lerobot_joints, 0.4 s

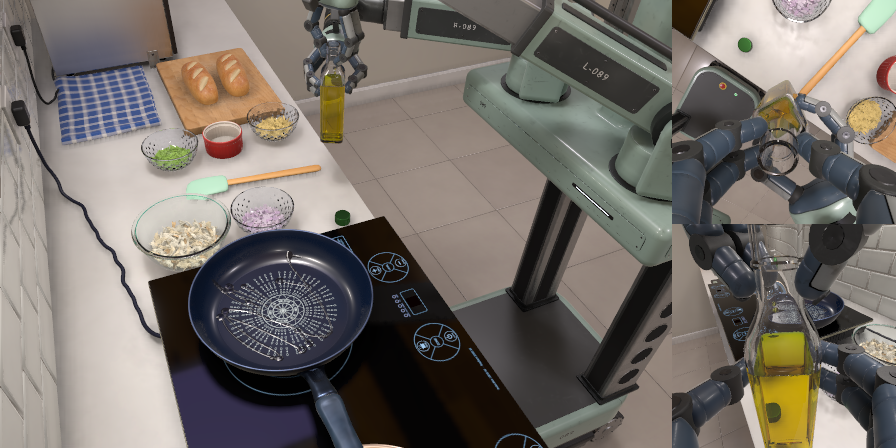R joints 34 92 18 74 -98 -1, 514 -207 233, 42 86 -28, 90 -43 2, 40, tips 0 -29 145, 12 29 146, -12 29 146. L joints -39 114 229 0 -113 161, 518 -204 304, 1 -1 -100, 54 -84 1, 19, tips 0 16 145, 12 -21 146, -12 -19 146. Torso joints 688. Camera 896 707 791, -29 -67 -68, -92 38 1
{"right_j1.pos": 34.3, "right_j2.pos": 91.9, "right_j3.pos": 17.8, "right_j4.pos": 73.8, "right_j5.pos": -98.5, "right_j6.pos": -1.5, "right_grip.pos": 32, "right_thumb_x.pos": 0.0, "right_thumb_y.pos": -28.7, "right_thumb_z.pos": 144.7, "right_index_x.pos": 11.5, "right_index_y.pos": 28.7, "right_index_z.pos": 146.4, "right_middle_x.pos": -11.5, "right_middle_y.pos": 28.6, "right_middle_z.pos": 146.3, "left_j1.pos": -38.5, "left_j2.pos": 113.7, "left_j3.pos": 229.1, "left_j4.pos": 0.1, "left_j5.pos": -112.8, "left_j6.pos": 160.9, "left_grip.pos": 15, "left_thumb_x.pos": 0.0, "left_thumb_y.pos": 16.5, "left_thumb_z.pos": 144.7, "left_index_x.pos": 11.5, "left_index_y.pos": -20.5, "left_index_z.pos": 146.3, "left_middle_x.pos": -11.5, "left_middle_y.pos": -18.6, "left_middle_z.pos": 146.2, "t1.pos": 688.4}

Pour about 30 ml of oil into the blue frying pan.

{"right_j1.pos": 34.3, "right_j2.pos": 91.9, "right_j3.pos": 17.9, "right_j4.pos": 73.9, "right_j5.pos": -98.6, "right_j6.pos": -1.5, "right_grip.pos": 20, "right_thumb_x.pos": 0.0, "right_thumb_y.pos": 6.1, "right_thumb_z.pos": 128.6, "right_index_x.pos": 11.5, "right_index_y.pos": -1.3, "right_index_z.pos": 135.5, "right_middle_x.pos": -11.5, "right_middle_y.pos": -1.3, "right_middle_z.pos": 135.4, "left_j1.pos": -38.5, "left_j2.pos": 113.9, "left_j3.pos": 229.3, "left_j4.pos": 0.0, "left_j5.pos": -113.0, "left_j6.pos": 160.8, "left_grip.pos": 21, "left_thumb_x.pos": 0.0, "left_thumb_y.pos": 21.2, "left_thumb_z.pos": 145.1, "left_index_x.pos": 11.5, "left_index_y.pos": -24.9, "left_index_z.pos": 146.6, "left_middle_x.pos": -11.5, "left_middle_y.pos": -23.2, "left_middle_z.pos": 146.5, "t1.pos": 688.5}
